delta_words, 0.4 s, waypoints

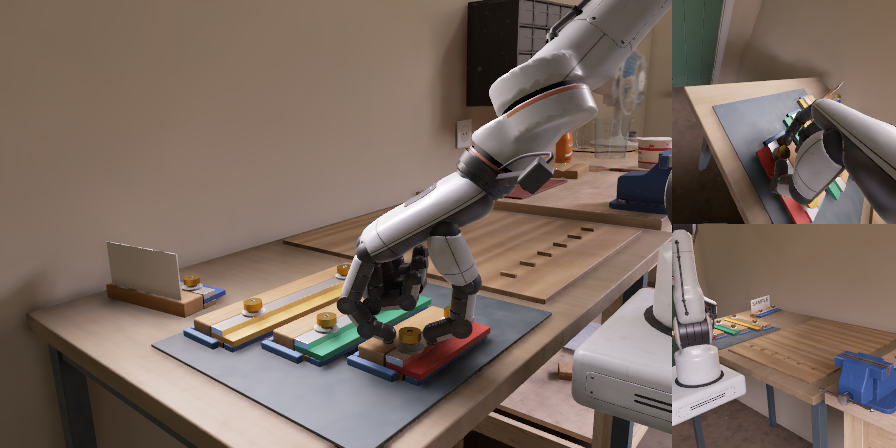R 71 282 582, 1 100 1, -97 1 23, 15, tips 23 41 155, 27 90 156, 9 63 98, -14 58 88, -31 58 79. Camera 317, -1 24 97, 100 4 0

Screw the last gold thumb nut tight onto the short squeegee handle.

R right 0 close 12t486509500i512492500m500500499r500500500l501500500
